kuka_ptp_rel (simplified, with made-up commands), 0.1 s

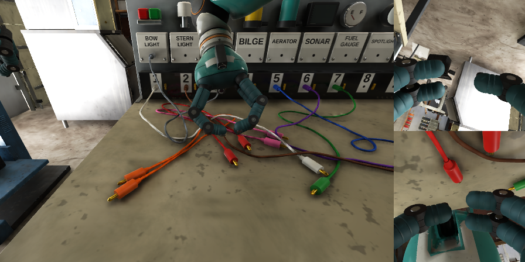R joints 112 26 -104 57 134 -100 139, 444 -56 49, -65 -13 -75, 2 -99 16, 12, tips 0 -16 130, 12 14 131, -12 12 130. L joints 29 69 2 132 48 -81 -23, 505 338 133, 67 -1 -74, -26 93 -24, 26, tips 0 22 129, 12 -21 130, -12 -21 130. Torso joints 415. Base. Head 0 29. Camera 191 0 193, 88 0 -48, 0 -100 0

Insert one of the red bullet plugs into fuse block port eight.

R: PTP_REL {A1 -0.47, A2 -1.00, A3 0.00, A4 -2.05, A5 -0.28, A6 -0.54, A7 -0.83}
R: GRIP(24.9)
L: GRIP(25.2)
